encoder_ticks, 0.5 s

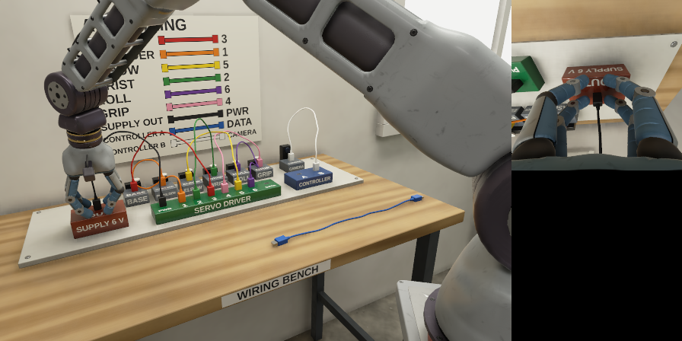R joints 16 48 76 -8 45 -49, 984 -218 71, 16 -15 -98, 77 63 3, 19, tips 18 -18 147, 18 17 147, -18 19 147, -18 -19 147. Torso joints 380. Camera 481 345 376, 24 -91 -34, -97 -24 -4
2225,2592,2917,1957,2556,1486,19,18,-18,147,18,17,147,-18,19,147,-18,-19,147,380

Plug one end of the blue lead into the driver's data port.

2206,2546,2995,1955,2534,1508,21,18,-19,147,18,18,147,-18,18,147,-18,-19,147,380
